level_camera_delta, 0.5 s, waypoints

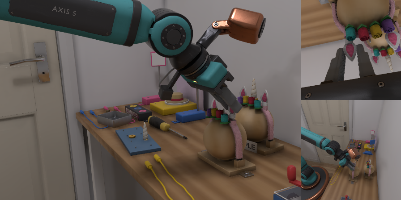R 164 203 779, 60 75 27, -41 0 91, 21. Base. Camera 352, -1 23 97, 100 6 0

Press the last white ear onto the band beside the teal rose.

R502497501499501500479 B500500500
